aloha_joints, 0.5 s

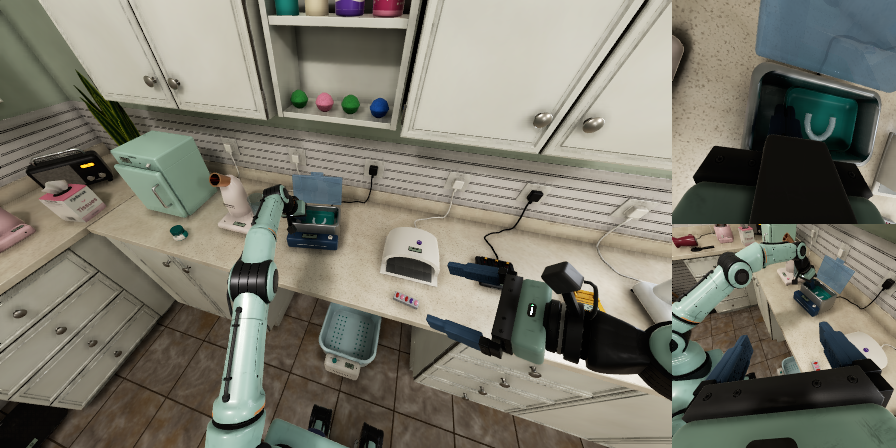R joints -26 -26 -12 110 30 61 97, 256 -103 357, 34 82 -46, 94 -28 19, 94. L joints 2 48 -25 39 20 54 -12, 623 342 77, 52 -8 -85, 18 -96 21, 3. Torso joints 282. Camera 33 23 707, 67 20 -71, 29 -96 0
[0.041, 0.833, -0.444, 0.675, 0.355, 0.948, -0.214, 0.03, -0.452, -0.447, -0.215, 1.914, 0.530, 1.072, 1.686, 1.00, 0.282]

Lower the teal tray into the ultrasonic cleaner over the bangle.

[0.048, 0.849, -0.439, 0.673, 0.358, 0.942, -0.215, 0.00, -0.452, -0.447, -0.215, 1.914, 0.530, 1.072, 1.685, 1.00, 0.282]
